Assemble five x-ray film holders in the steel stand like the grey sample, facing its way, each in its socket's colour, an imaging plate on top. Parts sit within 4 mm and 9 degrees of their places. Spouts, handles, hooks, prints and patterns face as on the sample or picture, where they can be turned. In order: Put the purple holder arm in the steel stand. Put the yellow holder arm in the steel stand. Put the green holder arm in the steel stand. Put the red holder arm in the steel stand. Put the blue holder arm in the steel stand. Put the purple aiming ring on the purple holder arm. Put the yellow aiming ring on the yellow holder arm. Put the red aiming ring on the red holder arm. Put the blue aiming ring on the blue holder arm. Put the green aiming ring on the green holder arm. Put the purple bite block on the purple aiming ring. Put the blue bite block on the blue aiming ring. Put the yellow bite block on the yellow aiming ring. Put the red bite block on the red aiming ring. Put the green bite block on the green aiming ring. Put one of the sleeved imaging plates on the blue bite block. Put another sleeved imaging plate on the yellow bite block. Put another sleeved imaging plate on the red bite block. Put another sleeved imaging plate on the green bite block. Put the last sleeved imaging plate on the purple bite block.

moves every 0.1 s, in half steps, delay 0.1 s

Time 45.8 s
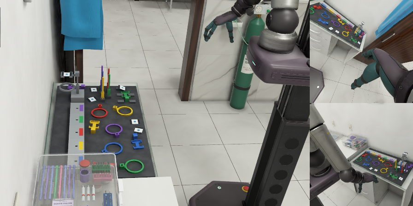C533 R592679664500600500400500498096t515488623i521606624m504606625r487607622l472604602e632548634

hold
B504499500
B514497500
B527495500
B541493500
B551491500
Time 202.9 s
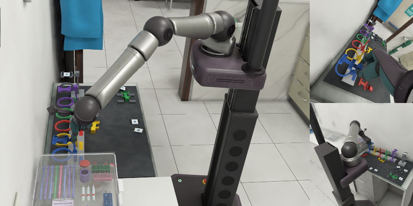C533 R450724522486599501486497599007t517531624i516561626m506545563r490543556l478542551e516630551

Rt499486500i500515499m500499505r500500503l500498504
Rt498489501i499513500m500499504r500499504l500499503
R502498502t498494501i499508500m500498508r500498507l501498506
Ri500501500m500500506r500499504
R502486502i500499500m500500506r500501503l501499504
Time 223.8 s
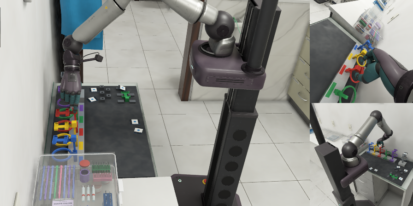C533 R444719565496600499515500401026t515518624i515575626m506543574r490540564l479539559e499606603

R546484572500538500500r500500502
R551490583500544500500
R553492585500546500500e534448564
R555494584500546500500
R555496584500546500500
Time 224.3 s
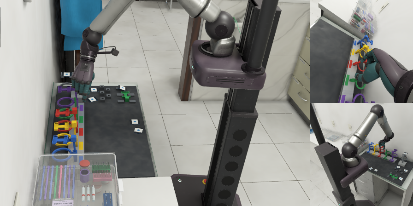C533 R453715580495600500486500401026t515518624i515575626m506543574r490540566l479539560e506593613

R555500584500546502500
R555504584500546502500
R553510583500546500500
R552514581500544500500
R550520579500544500500
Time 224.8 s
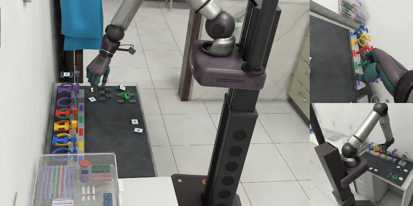C533 R464716598495600502453499412026t515518624i515575626m506543574r490540566l479539560e514586628

R550526579502546500500
R552532577502546500500
R551536575502546500500
R551540573500546500500
R547544576502546500500
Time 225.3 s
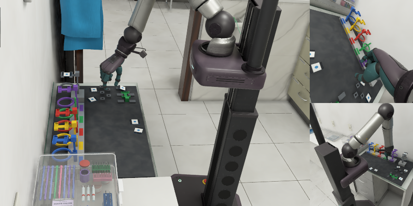C533 R475723614496600504427500432026t515518624i515575626m506543574r490540566l479539560e520587643

R547546576502546500500
R547546576502546502500
R547546576502546502500
R547548576502546502500
R544548570502544500500
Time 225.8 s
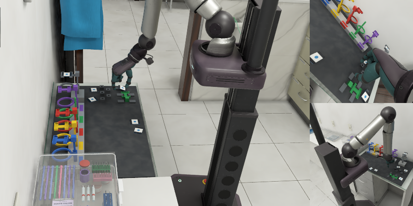C533 R485732630498600505408500460026t515518624i515575626m506543574r490540566l479539560e516592645

R539548559502538500500
R528546543502526500500
R515548523502514502500
R506540509
R504526501500502500500
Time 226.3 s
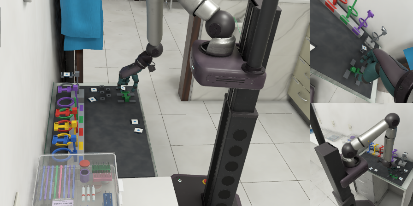C533 R491743641499600507402500481026t515518624i515575626m506543574r490540566l479539560e511603649

hold
hold
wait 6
R502500498
hold
hold
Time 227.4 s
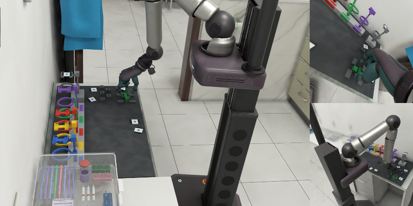C533 R491745641499600507402500482026t515518624i515575626m506543574r490540566l479539560e509606650

hold
R502510498t500506500i500493500
R503520497t500512500i500487500
R503528497500500502500t500511500i501487500
R502530500t500510500i501493499
R502526500t500501500i500497499
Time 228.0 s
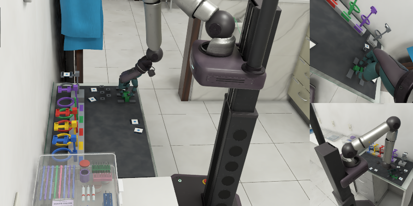C533 R491748640499600507402500482011t515528624i515564626m506543574r490540566l479539560e508609650

R500520500t500503499i500493498m500500499r500500499l500500499
Rt501504498i501492498m500500497r500500498l500501498
Rt500506498i501492498r500500497
Rt500508498i501492498m500500497r500500497l501500497
Rt501509498i502491498m500500497r500500497l501500498
